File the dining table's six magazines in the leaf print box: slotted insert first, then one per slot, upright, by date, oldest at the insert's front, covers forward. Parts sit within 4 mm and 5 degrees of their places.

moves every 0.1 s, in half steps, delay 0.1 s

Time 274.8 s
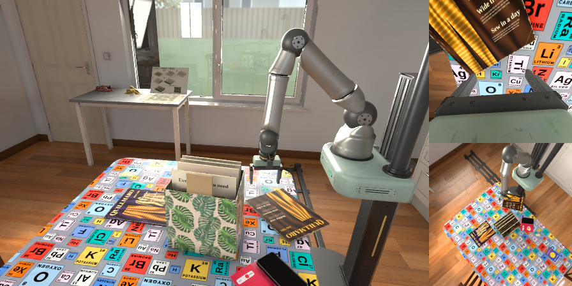C523 R558656496502599512400502503110e574510500

R538478397533532514460e526494361
R543480400533532519460
R547480401532530524485
R553482404530528527500
R562486408527526530500
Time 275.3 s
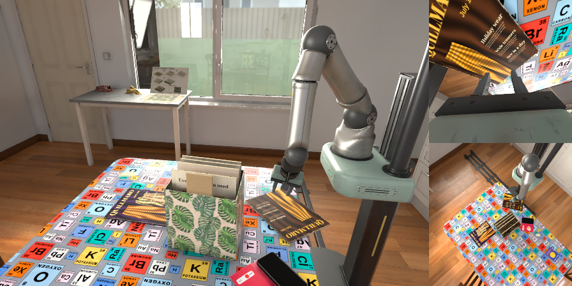C523 R569650469495591542407481530046e582508462

R570490415525526533500
R574494419524526537500
R575502427521524541500
R572510434520522542500
R560522446517522545500
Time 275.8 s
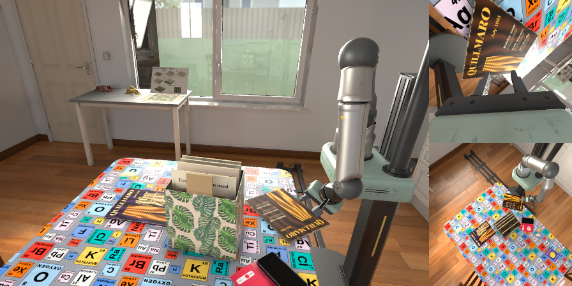C523 R588648445480574565429443543046e599517431

R545534454515520545500
R526544465510514544500
R510548475507510542500
R501540483503508534500
R497530487501504524500
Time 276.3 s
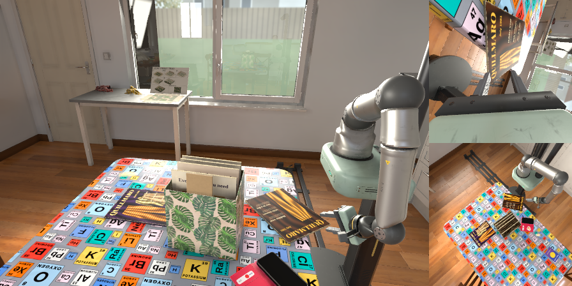C523 R599657433464552578468415542046e616539409

R499516494503502513500
hold
hold
hold
R499508502509500505500
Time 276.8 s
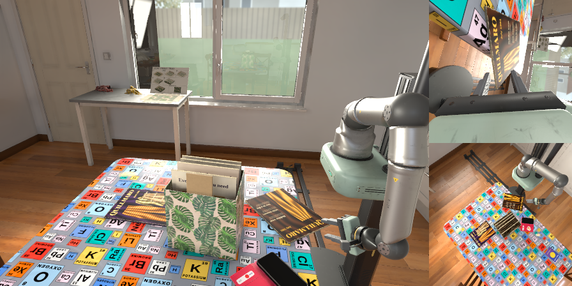C523 R599661432461546579479411541046e620546405

R496516505521500512500
R498522506533498517500
R496526507539498519500
R496526507539498519500
R495522509534500518495
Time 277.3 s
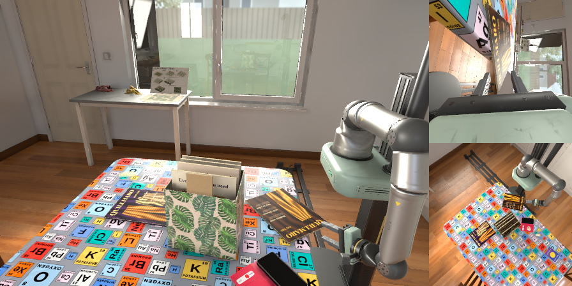C523 R598666433456522587490403520046e624564400

R488516524523500513500
R480512540512498507497
R478506546506498502500e485514503
R479504542e479506504
R487502525
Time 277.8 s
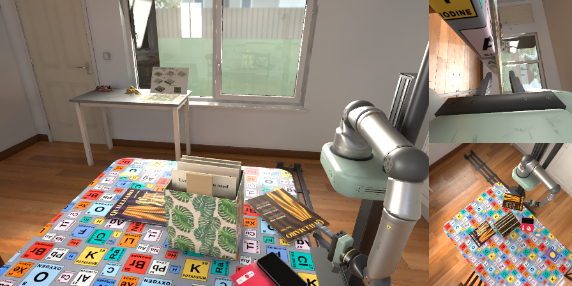C523 R595670439454500589500400500038e625580399

R496500507500500500462
hold
hold
R500500500
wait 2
R500488500
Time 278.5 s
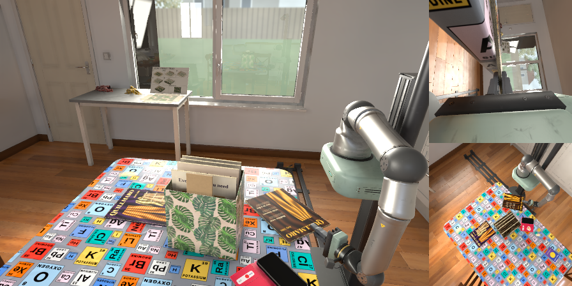C523 R593670444454500589500400500006e624580400

R501474498
R501460496
R504450493500500503500
R500440484490500500500
R495430475480500496500
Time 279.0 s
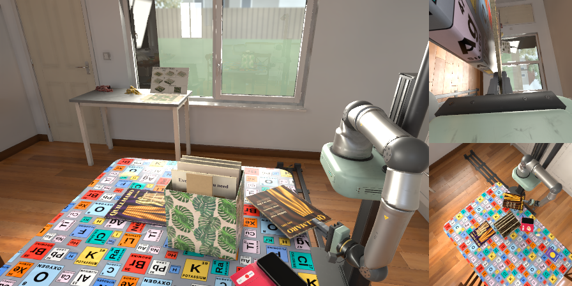C523 R593662443454502589499400502006e624571400

R489416473473502496500
R484404479467506496500
R474400491464512497500
R466400503464516497500
R461400512467520499500
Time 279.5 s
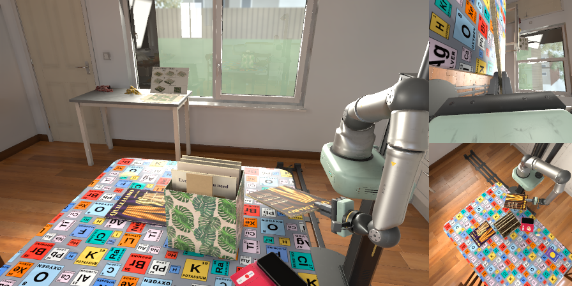C523 R589639437459532586494405532006e621533411

R460402517470520499500
R461402520473520498500
R459400521476520501500
R459400518477520499500
R459400516478518498500
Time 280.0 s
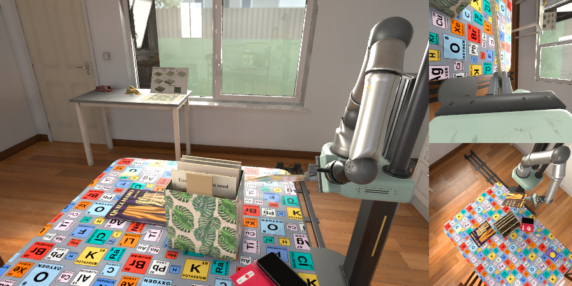C523 R578611442477559578501420560006e617501440

R457400514480518499500
R459400513482518500500
R458398510482514500500
R455398507482514500500
R454400506483514499500
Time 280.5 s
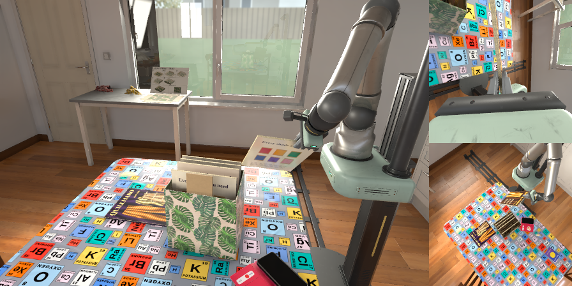C523 R566583446491575565511435576006e621487464

R451402504483512499500
R448402501480510499500
R443402500479508501500
R437406495480508502500
R434410490479508501500
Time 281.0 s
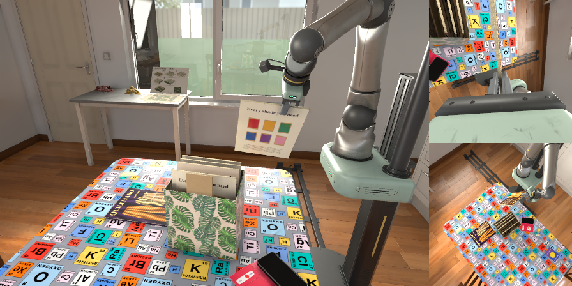C523 R552555447499587549519452586006e622485473

R426418486476506501500
R417424484473504504500
R407438478468502507500
R399456472466500511500
R396480469464500512500
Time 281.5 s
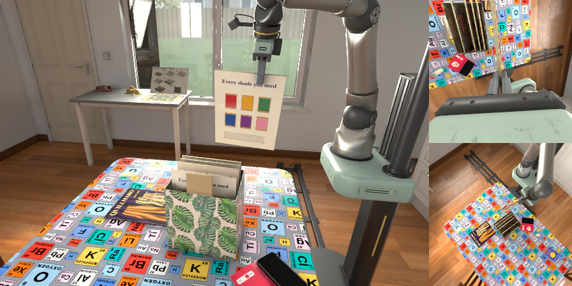C523 R530533442500597523524477594006e610489470

R403502467466500513500
R419512473470500512500
R442512479477500509500
R469506488489500507500
R492502494497500503500
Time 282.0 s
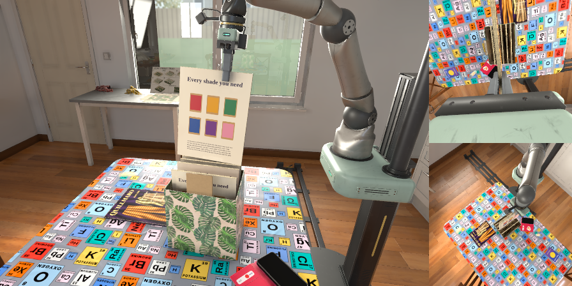C523 R507532435491599493525509596006e594497470

hold
R502498501
hold
hold
R499530492503500503500
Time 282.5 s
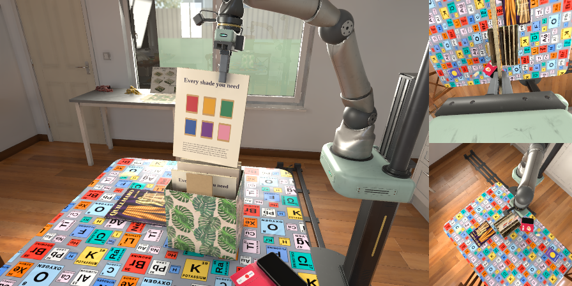C523 R506533434490599492524511596006e594497470

R500560484506500502500
R503566484506500499500
R500558490504500501500
R504544493
R508530494503500500500
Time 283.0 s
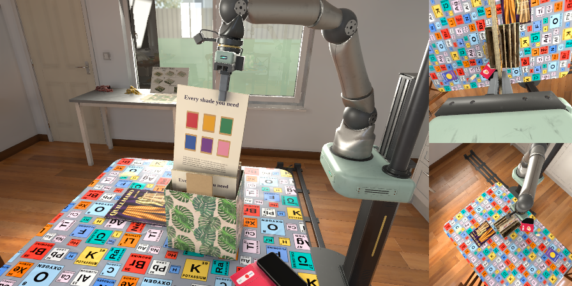C523 R505547431488599496524507597006e596496468

R507526495503500497500
R498532496501500496500
R486540499499500494500
R477546499501500493500
R477550499502500491500
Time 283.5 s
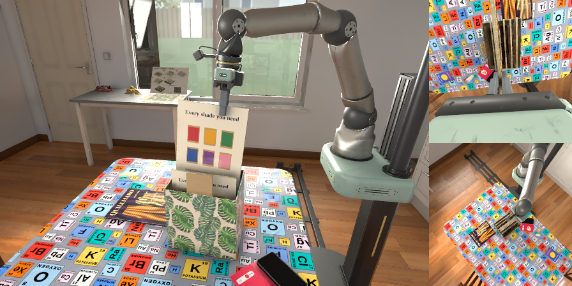C523 R505557430492600497524505597006e593498467

R483550499501500493500
R488556498501500496500
R494566498
R497578495503500500500
R499586494503500500500
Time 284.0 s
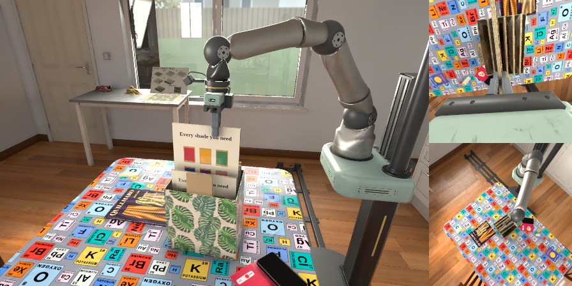C523 R501573429498600498525502597006e586505464

R500594497
R500592497
R501586498
R501574498
R501554498
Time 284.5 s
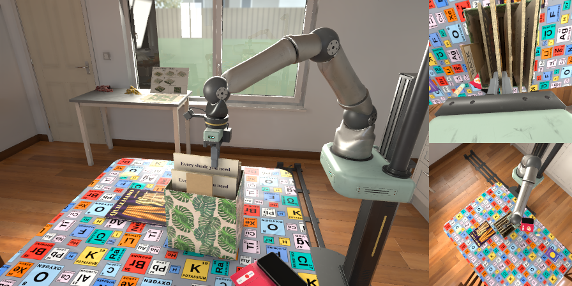C523 R501599429498600500525501597006e581510461

R500534500e491512485
R500516500e496506489
R500504500503500500510
R500500500501500498507
hold
